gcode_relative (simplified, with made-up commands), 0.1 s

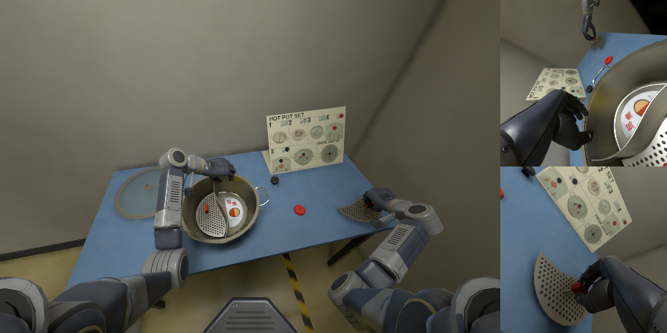R 494 -499 846, 23 -25 -94, 95 24 17, 11, tips 15 33 124, 21 59 125, 4 59 126, -12 53 122, -27 55 109. L 572 104 919, 31 -11 -94, -17 97 -17, 26, tips 15 -26 124, 21 -68 125, 4 -68 125, -13 -68 122, -27 -70 110. Base. Head 0 47. Camera 113 -1 1490, 68 0 -73, 0 -100 0

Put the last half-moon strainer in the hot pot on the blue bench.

T1 G91 G1 X-0.1 Y-0.3 Z1.9 A0.0 B0.0 C0.0 S0.0
T1 M100 (thumb) 0.0 0.9 -0.5
T1 M100 (index) -0.5 -0.9 -0.2
T1 M100 (middle) -0.1 -1.1 -0.6
T2 G91 G1 X0.0 Y1.3 Z2.7 A0.1 B0.0 C0.7 S26.5
